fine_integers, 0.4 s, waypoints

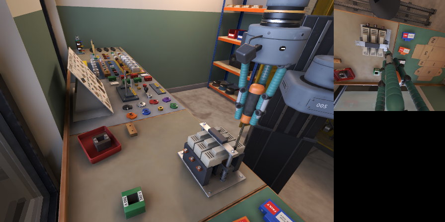R 337 -228 1126, -1 2 -100, -21 98 2, 28. Base. Camera 732 -283 1345, -78 -32 -54, -41 91 4
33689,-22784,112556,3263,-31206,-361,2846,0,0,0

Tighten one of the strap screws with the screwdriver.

33540,-22822,112541,17452,-25923,-275,1899,-6,-4,0
